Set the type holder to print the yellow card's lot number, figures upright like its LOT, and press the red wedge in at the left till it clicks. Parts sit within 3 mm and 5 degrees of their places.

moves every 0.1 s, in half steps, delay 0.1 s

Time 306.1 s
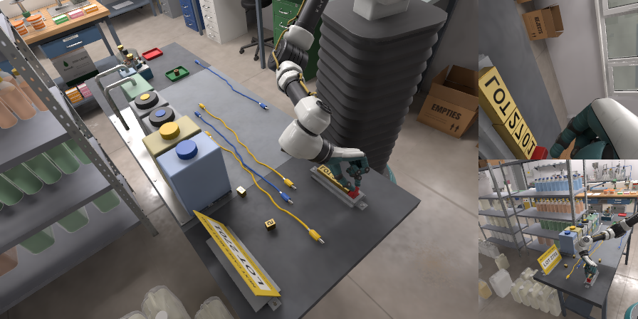C548 R556655359537577449581500559001t515535623i516558624m506543573r490540565l479539558e523607446

Rt500502501i500499501m500500501r500500501l500500501
Rt500503501
Rt500502501i500499501
Rt499504500i500496500
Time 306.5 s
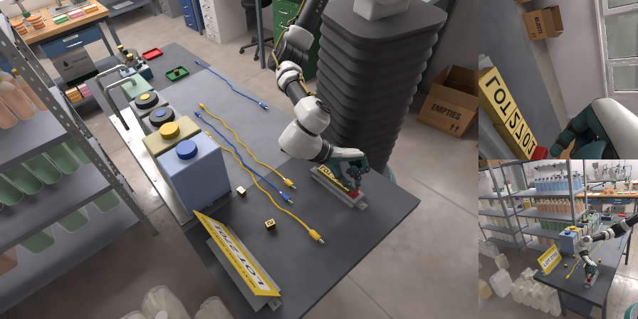C548 R556655359537577449581500559000t516536625i516558625m506543574r490540566l479539560e523607446

Rt499505500i500495500
Rt500505500i501495500
Rt500504500i500495500
R502500501t501505498i501495498m500500499r500500499l500500499
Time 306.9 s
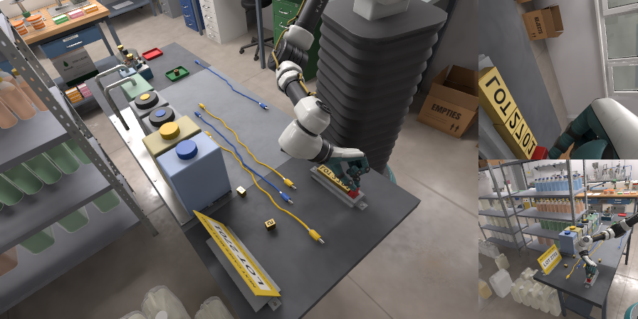C548 R556655359537577449581500559000t515541625i516554626m506543574r490540566l479539560e523607446

R501504502t501510497i502491497m500500497r500500497l500500498
R501510502t501506498i501495498l501500497
R499512502m500500497r500500497
R499518502m500500497r500500497l501501498
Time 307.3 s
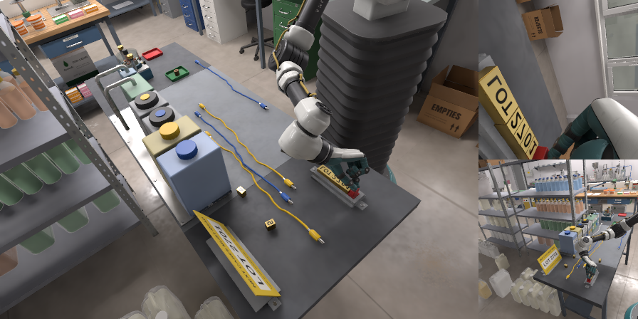C548 R556656359538577448581500559000t515542624i516553626m506543572r490540564l479539557e524607445

R496522501t501507498i501493498r500501498
R496526501t501511496i502489496m500500497r500501498l500501498
R496528501t501513496i502488496m500500497r500501497l500500498
Rm500500497l500500498
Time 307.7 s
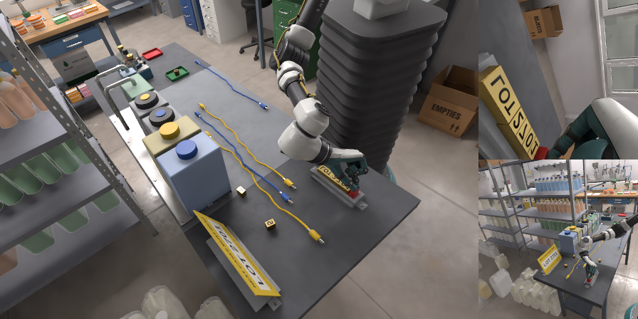C548 R556656359539576448581500559000t514542624i516552625m506543568r490541561l479540555e524607445

Rm500500497r500501497l500500498
Rl500501498
Rm500501498r499501498l500501498
Rt502512496
